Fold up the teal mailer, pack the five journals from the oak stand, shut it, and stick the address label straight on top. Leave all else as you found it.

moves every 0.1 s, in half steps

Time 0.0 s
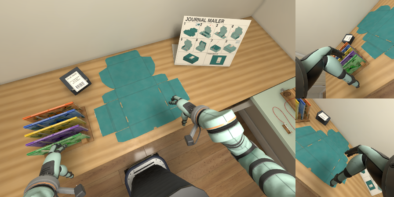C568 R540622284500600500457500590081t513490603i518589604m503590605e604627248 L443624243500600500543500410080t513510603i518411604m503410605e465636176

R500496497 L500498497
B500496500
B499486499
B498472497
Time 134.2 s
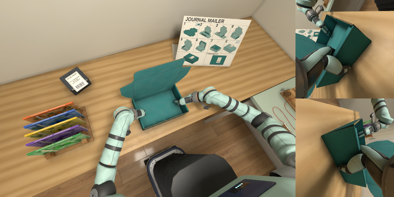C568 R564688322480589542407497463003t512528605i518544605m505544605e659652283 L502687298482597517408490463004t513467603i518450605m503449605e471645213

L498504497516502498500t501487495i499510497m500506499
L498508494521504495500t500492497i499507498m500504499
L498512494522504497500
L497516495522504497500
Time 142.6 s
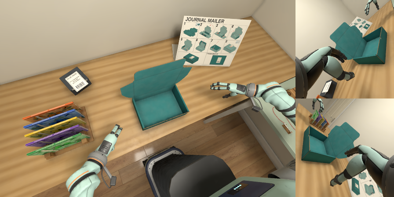C568 R603645318460590516416457534081t512490603i518588605m504589605e694629259 L479644264515591539466542416044t512489604i518432605m504432605e456633157

R489492491 B499549494
B499556493
B499559492
B499559492
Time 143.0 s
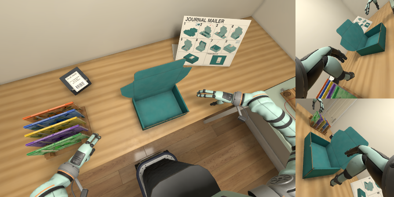C568 R582645306461590517417457535081t512490603i518588605m504589605e674629247 L456645256516591539465542416044t512489604i518432605m504432605e433633150

B499555492
B499548493
B499538495
B499526497
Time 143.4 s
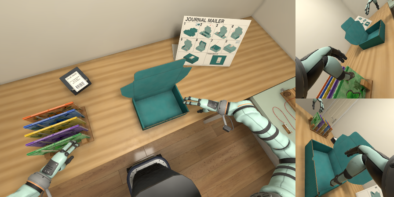C568 R564644297462591518417458537081t512490603i518588605m504589605e656629236 L437645249518591539463543417044t512489604i518432605m504432605e413633144

B500512499
hold
hold
hold
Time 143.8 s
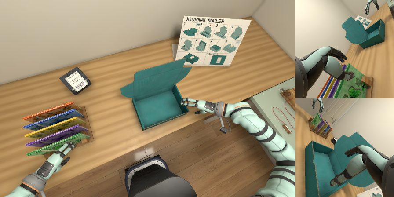C568 R563645297461590518418457537081t512490603i518588605m504589605e653629234 L436645249517591538463542417044t512489604i518432605m504432605e410633144

hold
R494494495
hold
hold
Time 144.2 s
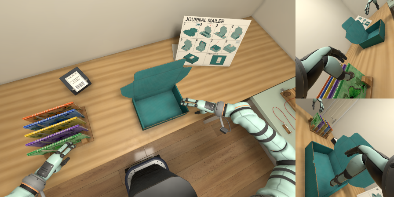C568 R563645297462590518417457537081t512490603i518588605m504589605e653629235 L436645249517591539463542417044t512489604i518432605m504432605e410633143

hold
hold
hold
hold
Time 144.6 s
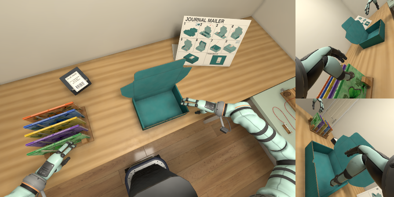C568 R563645297461590518418457537081t512490603i518588605m504589605e653629235 L436645249517591539463542417044t512489604i518432605m504432605e410633143

hold
hold
hold
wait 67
L494496502496492498500
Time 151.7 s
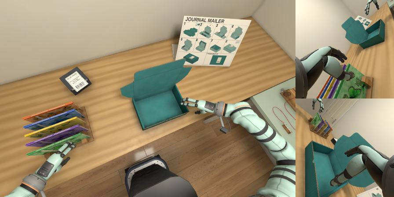C568 R563645297461590518417457537081t512490603i518588605m504589605e653629235 L436645249517591539463542417044t512489604i518432605m504432605e410633143

L485494506491484494500
L479492508487480492500
L474490509484474492500
L474490511484472492500
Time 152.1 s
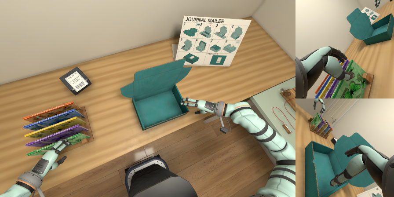C568 R563645297461590518417457537081t512490603i518588605m504589605e653629235 L431644251517593532479535409044t512489604i518432605m504432605e407627145

L474490511484472492500
L471490511484472492500
L471490511484472492500
L474490511484472492500
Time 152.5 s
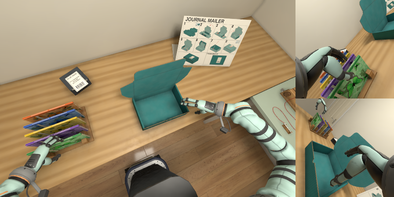C568 R563645297461590518417457537081t512490603i518588605m504589605e653629235 L425643253518595524501524403044t512489604i518432605m504432605e404620149

L472490512484472492500
L471490511484474492500
L473490510484474492500
L474492511484472492500
